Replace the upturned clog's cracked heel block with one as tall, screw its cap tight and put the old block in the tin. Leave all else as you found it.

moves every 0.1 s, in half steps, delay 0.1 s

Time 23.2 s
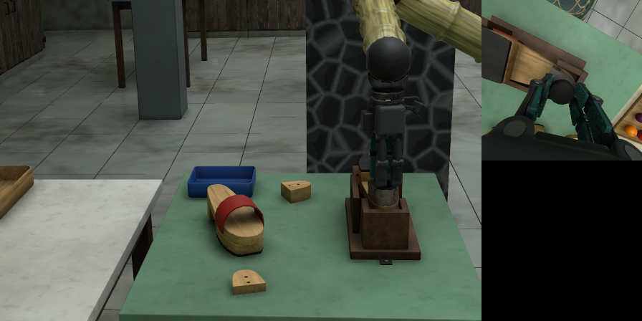C518 R568633628500600500515500401042e582557746

R501502497501394497500e480546505
R502502496501394497500e480544502
R502502496499394498500e481544504
R502502496499394498500e483542503
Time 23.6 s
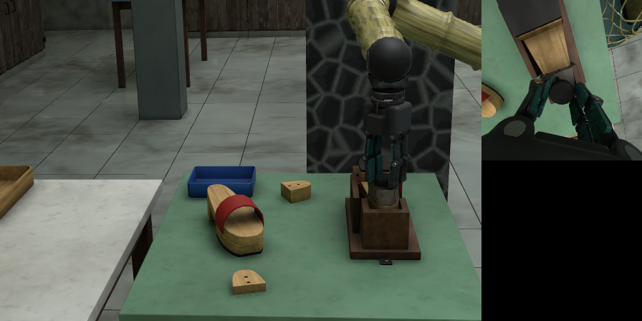C518 R568633628500600500581500441042e578567747

R502502496499394498500e482546501
R501502495498394497500
R501502495500394496500e486540499
R504502495501394497500e486542499
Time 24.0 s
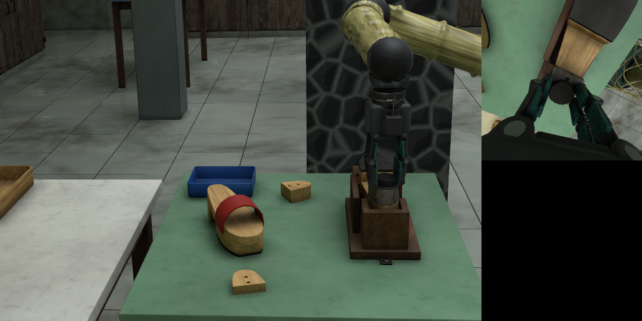C518 R568633628499600500599501517042e575575748

R504502495501394497500e486540497
R504502495500394496500e488536495
R504502495500394496500e490534494
R504502495501394497500e490534494
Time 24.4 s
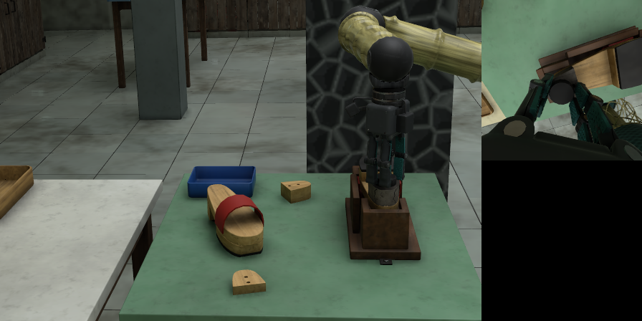C518 R568633628499600500557501582042e572583748

R504502495501394497500e490534492
R504502495501394497500e491532493
R502502496501396497500e492530491
R502502496501394497500e493526492
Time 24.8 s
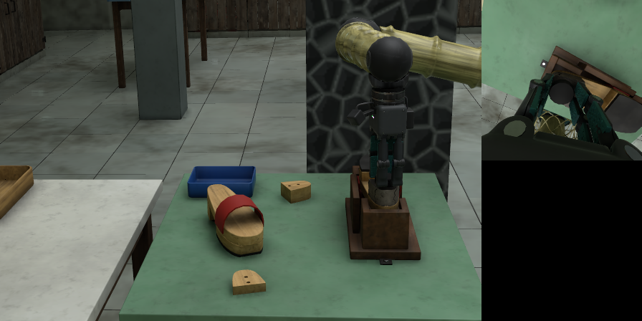C518 R568633628499600499481500598042e570590747

R504502495501394497500e493526492
R504502495500402500500e494524494
R504502495500438500500
hold
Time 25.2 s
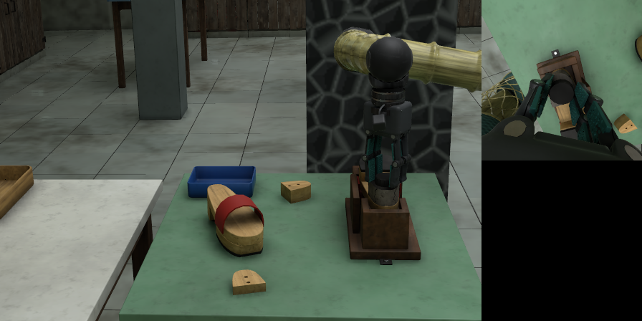C518 R568633628499600500418500558042e569595747

R502502496499496498500
hold
hold
R500500500500500500500
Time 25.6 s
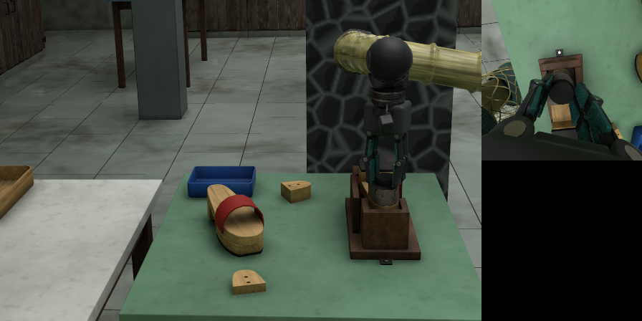C518 R568633628500600500413500549042e569596746

hold
hold
hold
R502500496500506500512
R504502495500518500500
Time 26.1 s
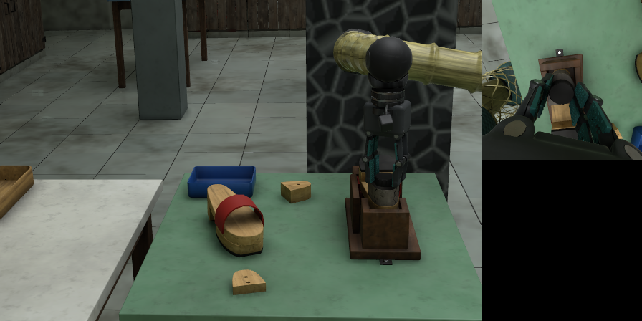C518 R568633628500600500413500549042e569596747

R504502495500552500500e502490499
R502500499501588502500e504482502
R500498500501604502500e505478504
R500498500499606503500
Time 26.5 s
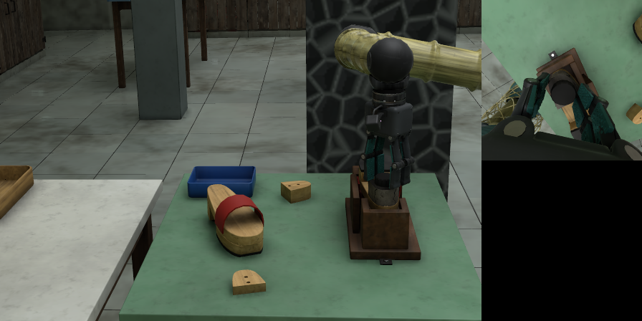C518 R568634628500600500445500584054e569593746

R500500500499604503500e508470505
R500498500500604500500e507476503
R500500500500606500500e507476503
R500498500501606502500
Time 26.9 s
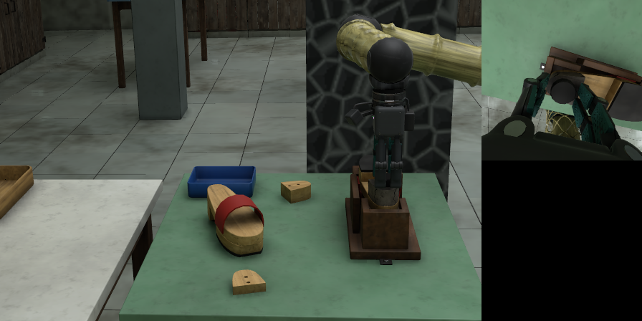C518 R568634628500600500521500598054e571587747

R500500500501604502500e509468499
R500498500499604503500e508474502
R500500500498606501500
R500498500500606500500e513462502
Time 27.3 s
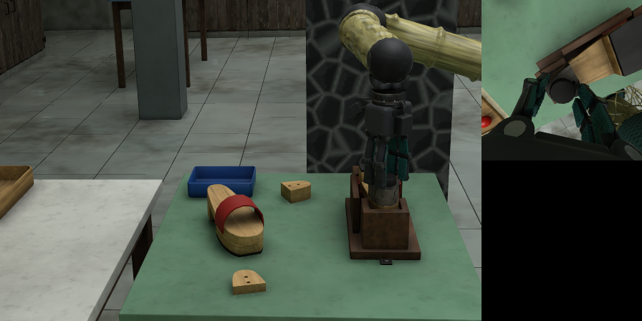C518 R568634627500600500584500554054e573580747

R500498500501606502500e512464497
R500500500501604502500e513464499
R500500500498604501500e514464501
R500498500498606501500e515462498
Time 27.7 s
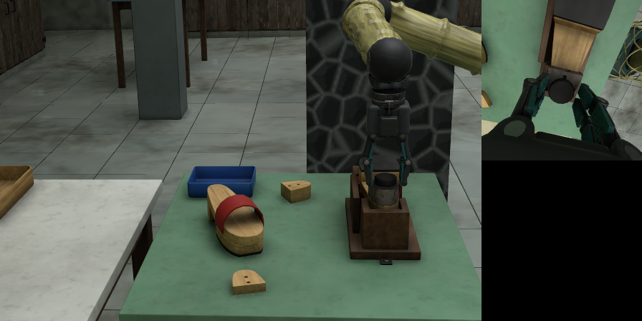C518 R568634628500600500597500478054e575572747

R500498500501606502500e516460495
R500500500501604502500
R500500500500604500500e520456495
R500498500500606500500e520460495
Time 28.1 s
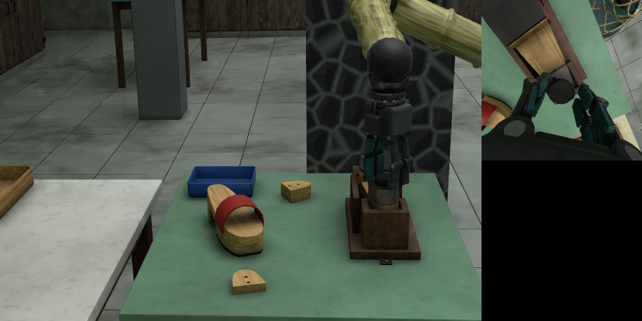C518 R568634627500600500552500415054e579563746

R500498500501606502500e523458491
R500498500501608502500
R500498500499608503500e528448488
R500498500499610503500e528452488
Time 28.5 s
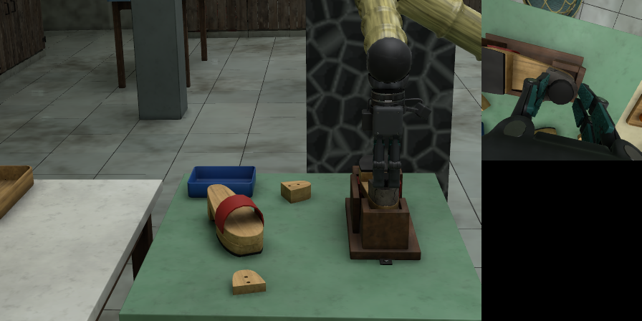C518 R568634627500600500475500403054e584553744

R498500501500610500500
R500498500500610500500e535446481
R500496500499604503500e534450480
R501500502501566502500
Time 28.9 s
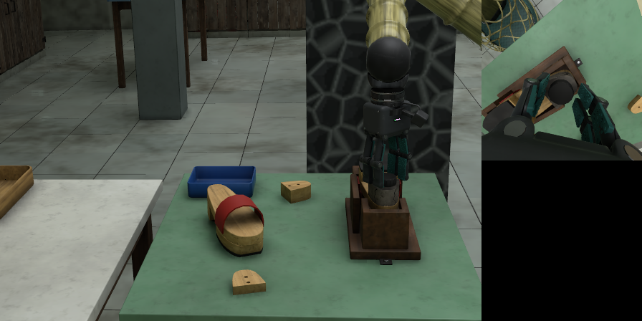C518 R568633627500600500412500453054e591541740

R501500502500522500500
hold
hold
R500498500500494500479
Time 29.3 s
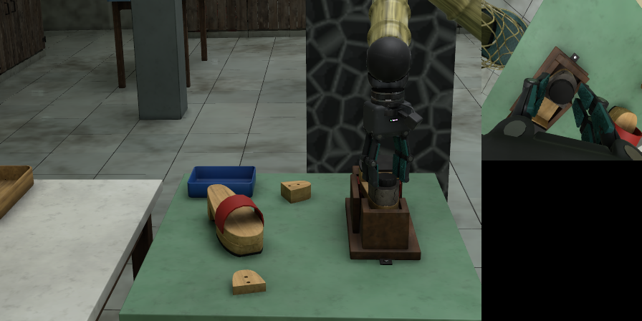C518 R568634628500600500404500471054e594537738

R499498498500482500500
R499500498500446500500e479530515
R499502498500410500500e465550523
R499502498499392498500e462556522
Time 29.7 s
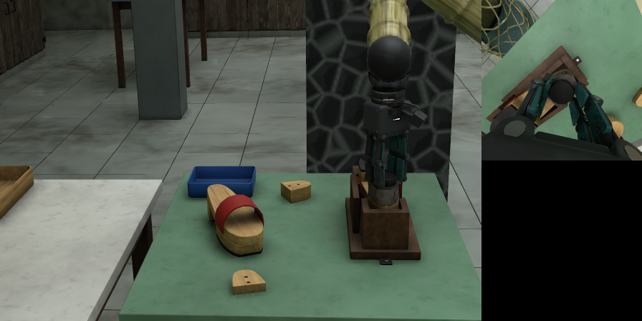C518 R568633628500600500416500445042e592540740

R502502499499388498500e464556521
R502502499499388498500e466556518
R501502497501388497500e469556514
R501502497501390497500e471554510
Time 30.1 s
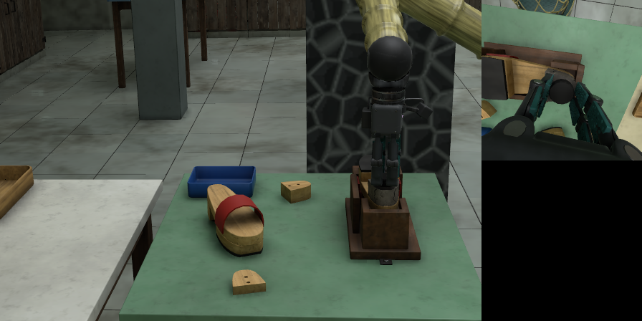C518 R568633628499600499484499401042e585551744

R501502497501394497500e475552508
R501502497501394497500e477548504
R501502497500394500500e479546503
R502502496500394500500e480544505
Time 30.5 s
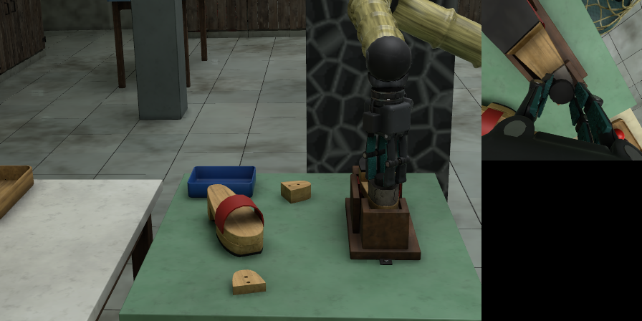C518 R568633628500600500560500420042e580562747

R502502496499394498500e480544502
R502502496501394497500e482542501
R501502495501394497500e483544499
R501502495499392498500
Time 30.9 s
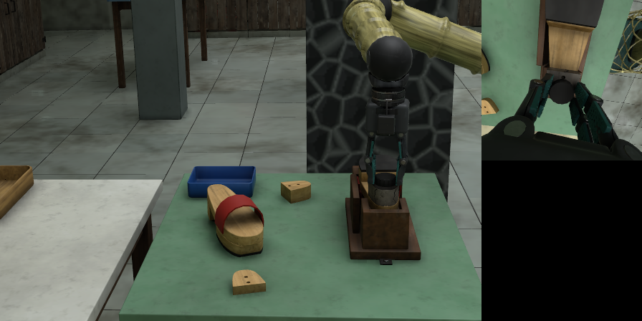C518 R568633628500600500599500486042e576571748

R501504495499392498500e487540501
R501504495499394498500e486544499
R501504495500394496500e486542499
R501504495500394496500e487538498
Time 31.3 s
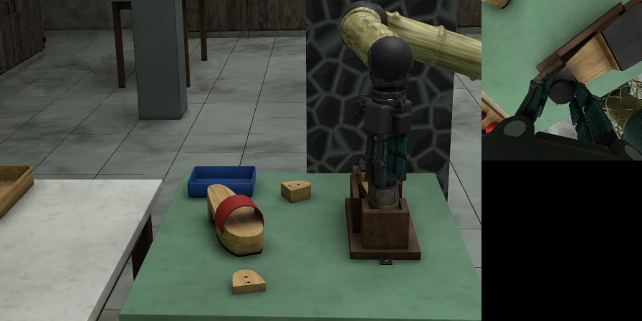C518 R568633628499600500579501561042e573579748

R504502495500394496500e489538497
R504504495500394496500e489540497
R504504495501392497500e490536494
R504504495501394497500e491530493
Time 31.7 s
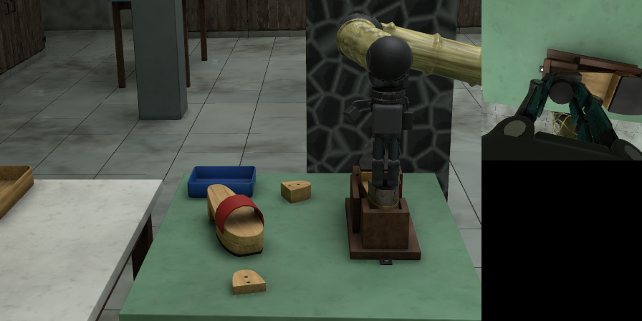C518 R568633628500600500512500599042e571587748

R503504493501394497500e491532493
R501504495501394497500e492530491
R501504495501392497500e493528492
R502502496499400498500e494528494
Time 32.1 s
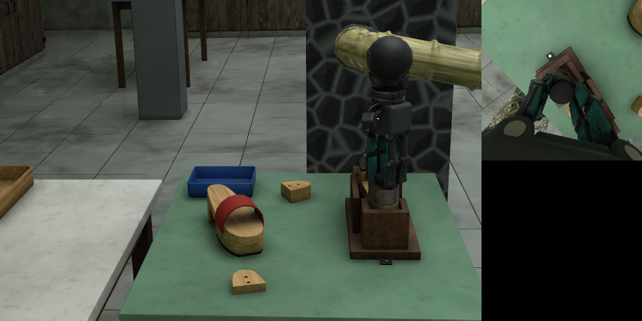C518 R568633628500600500437500578042e569593747

R502502496499438498500
R501502495499478498500
hold
hold
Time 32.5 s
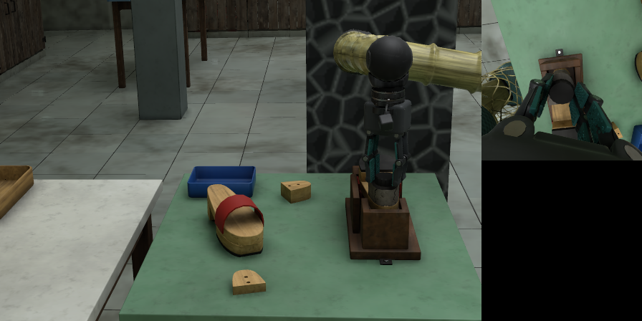C518 R568633628500600500413500549042e569596746

R499500498500500500500
hold
hold
R501500497
R500500500
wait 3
R502500499500500500512
R502502496500506500500
R504502495500518500500
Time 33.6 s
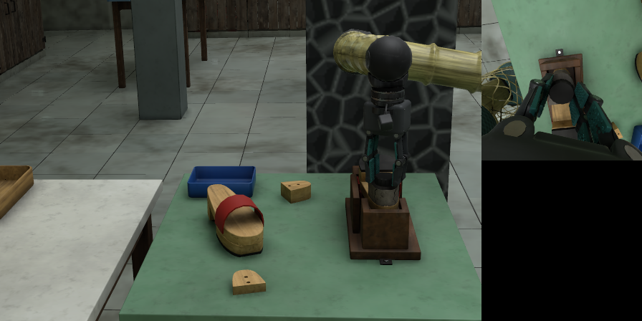C518 R568633628500600500413500550042e569596747

R504502495500552500500e502490499
R501502497501586502500e504482502
R498500501499602503500e506476506
R500498500499604503500e506476506
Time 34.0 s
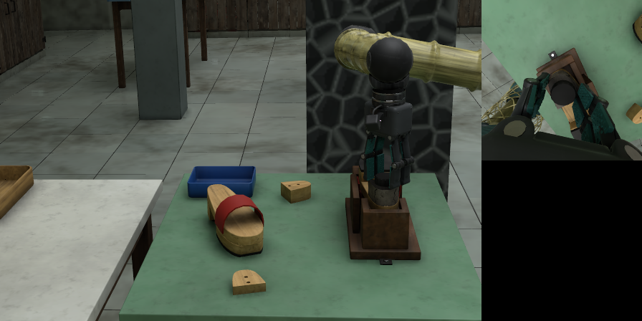C518 R568633628500600500445500583054e569593746

R500498500500606500500e507474503
R500498500500606500500e508470505
R500500500501604502500e508470502
R500500500501604502500e508470502
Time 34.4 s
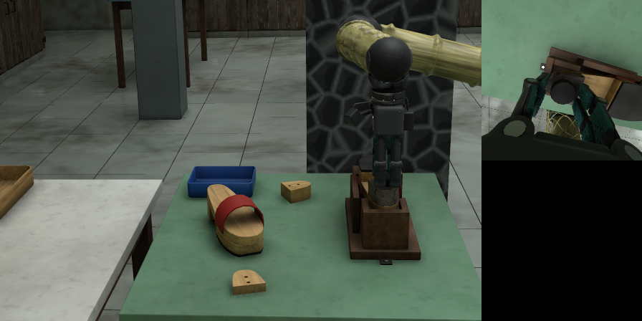C518 R568633628500600500521500598054e571587747

R502500499501606502500e508470502
R500498500499606503500
R500498500499606503500e511466503
R500498500500604500500
